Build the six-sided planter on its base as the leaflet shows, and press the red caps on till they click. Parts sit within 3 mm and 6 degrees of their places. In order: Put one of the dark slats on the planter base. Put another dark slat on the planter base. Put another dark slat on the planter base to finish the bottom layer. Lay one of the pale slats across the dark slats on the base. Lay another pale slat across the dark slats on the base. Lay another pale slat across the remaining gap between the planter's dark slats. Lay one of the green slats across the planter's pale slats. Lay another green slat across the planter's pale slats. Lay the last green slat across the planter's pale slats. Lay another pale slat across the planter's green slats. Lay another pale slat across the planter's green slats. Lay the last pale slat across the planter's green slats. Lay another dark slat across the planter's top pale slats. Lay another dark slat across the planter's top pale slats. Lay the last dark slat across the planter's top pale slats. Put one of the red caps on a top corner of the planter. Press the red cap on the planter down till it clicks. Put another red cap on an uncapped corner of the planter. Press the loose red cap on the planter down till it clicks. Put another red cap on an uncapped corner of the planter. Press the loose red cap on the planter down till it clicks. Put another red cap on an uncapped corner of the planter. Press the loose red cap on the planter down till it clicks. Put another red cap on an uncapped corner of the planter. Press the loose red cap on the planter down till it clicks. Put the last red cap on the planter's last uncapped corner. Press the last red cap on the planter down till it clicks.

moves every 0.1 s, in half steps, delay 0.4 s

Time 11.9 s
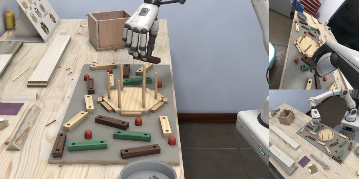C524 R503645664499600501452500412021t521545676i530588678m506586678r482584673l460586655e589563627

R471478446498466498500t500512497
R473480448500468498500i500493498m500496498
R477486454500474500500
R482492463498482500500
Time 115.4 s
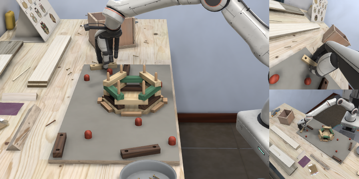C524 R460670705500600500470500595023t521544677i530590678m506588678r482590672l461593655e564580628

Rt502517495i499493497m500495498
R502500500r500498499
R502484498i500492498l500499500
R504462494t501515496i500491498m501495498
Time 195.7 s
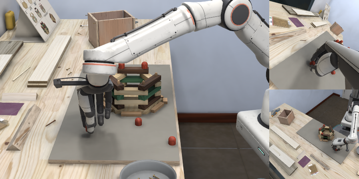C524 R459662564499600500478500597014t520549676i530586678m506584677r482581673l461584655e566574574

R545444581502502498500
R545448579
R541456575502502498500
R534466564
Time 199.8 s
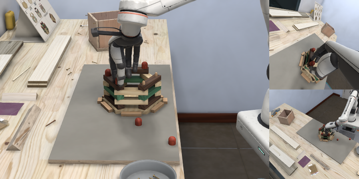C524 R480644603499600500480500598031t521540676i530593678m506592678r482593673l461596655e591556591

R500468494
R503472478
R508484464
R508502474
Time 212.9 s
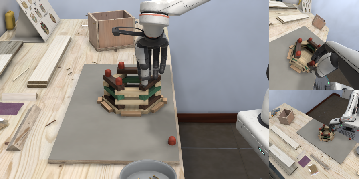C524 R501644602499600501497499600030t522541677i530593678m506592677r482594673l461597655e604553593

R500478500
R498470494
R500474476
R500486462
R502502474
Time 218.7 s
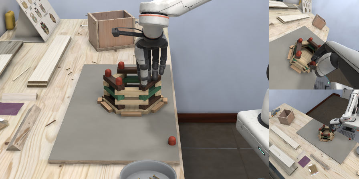C524 R501645602499600500497499600025t521544676i530592678m505590677r482589673l461592656e604553593

R524462441500502500500
R531486420
R534514412500504500500
R536532408m500501500
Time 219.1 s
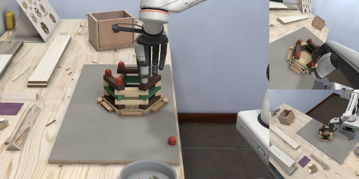C524 R501639601499600500497500600040t521536677i530597678m505597678r482598673l461600655e606552593

R536540412498502498500
R536546414496502498500
R534552414496502498500
R533554418498502498500
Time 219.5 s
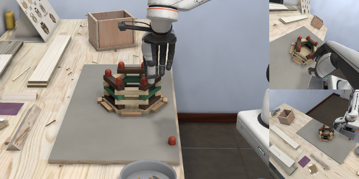C524 R508638583498600501500499600040t521536677i530597678m505597678r482598673l461600655e607552590

R531554422498502498500
R528552432
R524548445496502500500
R516540463
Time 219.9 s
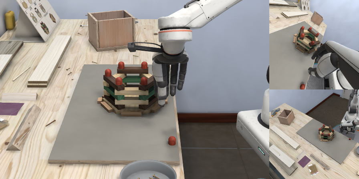C524 R515648564499600501501499600040t521536677i530597678m505598678r482598673l461600655e603554584

R509530479
R505522490
R502514498
R502506502
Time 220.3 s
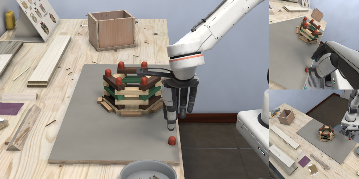C524 R521659550499600501503499600040t521536677i530597678m505598678r482598673l461600655e599556577

R502502504
hold
hold
hold
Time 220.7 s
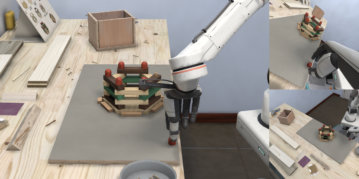C524 R522664548499600500503500600040t521536677i530597678m505598678r482598673l461600655e598557576

hold
hold
R500498502
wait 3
R502518504500502500500t500507500i500494500m500495500r500494500l500494500
R502536504500502498500t500512500i500489500m500489500r500489500l500488500
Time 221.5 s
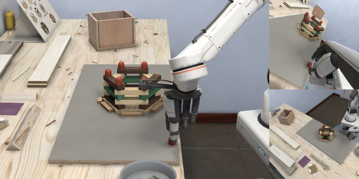C524 R522664548499600500503500600040t521536677i530597678m505598678r482598673l461600655e598557576

R500536504t500512500i500488500m500488500r500488500l500488499
R500522504t500505500i500494500m500495500r500495500l501494499
R502510502t500500499i500499499r500496500l500497500
Rt501505498i500498499r500496500l500497500
Rt501509497i500495498m501499499
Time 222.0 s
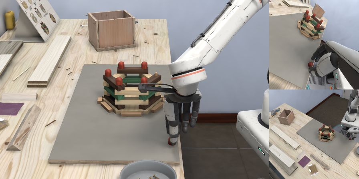C524 R522669548500600500503500600023t521545677i530589678m505590678r482589673l460591656e595558574

Rt501512497i500493498m501498499
R502504502
hold
R502504502500500500500m500499500
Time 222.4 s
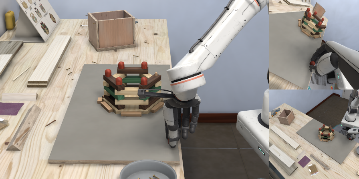C524 R521671548500600500503500600018t521547676i530587678m505587678r482583673l461586655e595558574

R502500502
R502484502
R499466510i499492498l500499500
R496452538
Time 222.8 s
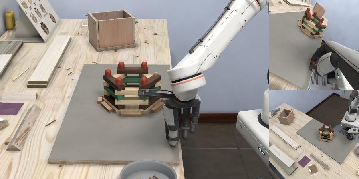C524 R522671548499600500504500600015t521550676i530587678m506585677r482582673l461585655e595558574

R494450568500498500500
R493452584
R490452590502498500500
R488454593502498500500t503509498i499491498m500498500r500499500
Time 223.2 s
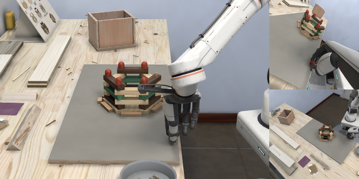C524 R521665552499600500503500600014t520550676i530587678m506585677r482582673l461584655e598556578

R490458594502498500500
R490458596502498500500
R490458596502498500500
R488460595t503509498i500492498l500499500
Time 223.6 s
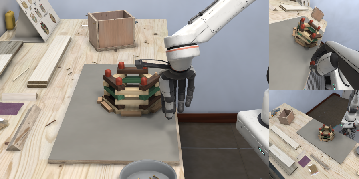C524 R519654571500600500501500600014t520550676i530587678m506584677r482582673l461584655e606553588

R490462594504498500500t503508498i500493498
R490464596t502507499m500500499
R490466594504498502500t502505499i499493498m500501500
R491472584i499494498
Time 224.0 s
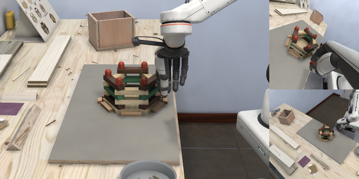C524 R516645592500600499500501600014t521549676i530587679m506584677r482581673l461584655e614551594

R491478574t502504498
R492490556i500495498
R496500538502498500500t501504499
R497506520t501508498i500494498
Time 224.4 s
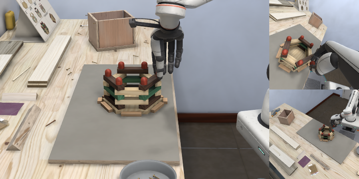C524 R514638612500600499498501600015t522549677i530587679m506584677r482581673l461583655e619551597

R500510504t501511497i499492498m500499499
R500508500t502512497
R500506500i499491498
R502504500502502500500m500499500
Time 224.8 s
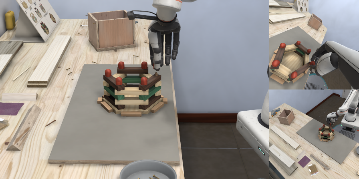C524 R513638621500600499497500600015t522548676i530586678m506584677r482581673l461583655e619551597

Rt502509497
hold
Rt502508498i500492497
Rt502507498
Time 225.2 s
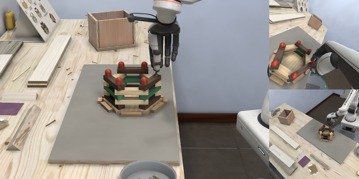C524 R513639621500600501498499600014t522550676i530587679m506584677r482581673l461583655e619551597

hold
Rt502508498
Rt502510498i499492498
hold
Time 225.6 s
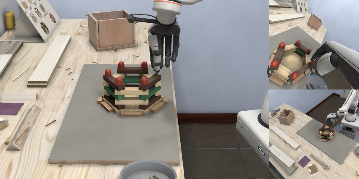C524 R513639621500600501498499600014t522549676i530586678m506583677r482581673l461583655e619551597

Ri499491497r500499500
R500500500i499491497
R500500498t502508498i499492498
Rt502507498i500493498
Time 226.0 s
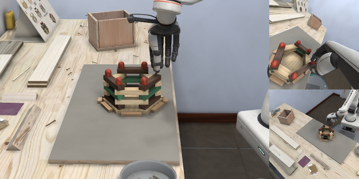C524 R513639621500600501498499600014t522549677i530586678m506583677r482581673l461583655e619551597

Rt501506498i500493498
Ri500494498m500501500
Rt501505499m500501501
Rt502506498i499494498
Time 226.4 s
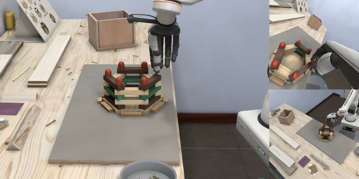C524 R513639620500600501498499600014t522549677i530586678m506583677r482580673l461583655e618551597

R500502500498498500500t502508498i499493498
R500504500
R502506500m500499499
R502508500
